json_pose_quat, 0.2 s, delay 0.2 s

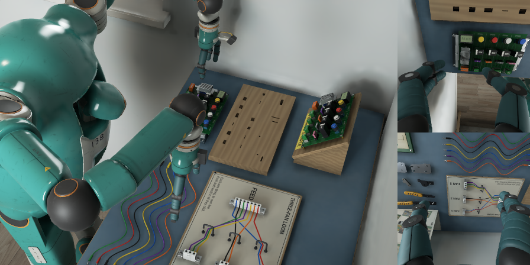R 401 -179 262, 0 0 -100, 0 100 0, 126, tips 0 -75 146, 12 74 147, -12 74 147. L 314 448 138, 1 6 -100, -10 -99 -6, 69, tips 0 44 146, 12 -42 146, -12 -42 147. Base. Camera 620 -1148 1357, -14 72 -68, 97 24 5
{"right": {"position": [0.401, -0.179, 0.262], "rotation": [0.000, 0.000, -1.000, -0.001], "gripper": 0.126, "thumb": [0.000, -0.075, 0.146], "index": [0.012, 0.074, 0.147], "middle": [-0.012, 0.074, 0.147]}, "left": {"position": [0.314, 0.448, 0.138], "rotation": [0.032, -0.998, 0.050, -0.004], "gripper": 0.069, "thumb": [0.000, 0.044, 0.146], "index": [0.012, -0.042, 0.146], "middle": [-0.012, -0.042, 0.147]}, "base": [0.000, 0.000, 0.000]}

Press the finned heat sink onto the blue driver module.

{"done": true}
